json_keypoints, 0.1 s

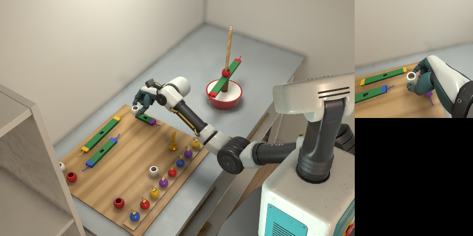R 747 -104 104, 25 56 -79, 91 -41 1, 19, tips 15 22 124, 15 68 125, 7 44 67, -10 40 59, -21 40 54. Base. Camera -80 533 1074, 49 -52 -70, -73 -69 0
{"arm": {"points": [716.5, -171.7, 198.8, 729.3, -96.5, 104.1, 764.7, -112.2, 104.3], "thumb": [15.0, 22.3, 124.4], "index": [14.9, 68.1, 125.2], "middle": [6.8, 44.0, 66.8], "ring": [-9.9, 40.4, 59.0], "little": [-21.4, 40.0, 53.6]}, "base": [0.0, 0.0, 0.000]}

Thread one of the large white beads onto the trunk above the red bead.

{"arm": {"points": [705.1, -213.8, 241.8, 722.1, -140.9, 147.2, 744.2, -149.8, 147.3], "thumb": [16.3, 40.5, 120.3], "index": [17.4, 50.7, 120.5], "middle": [6.8, 44.0, 64.6], "ring": [-9.9, 41.4, 56.7], "little": [-21.3, 40.8, 52.2]}, "base": [-0.1, 0.0, 0.000]}
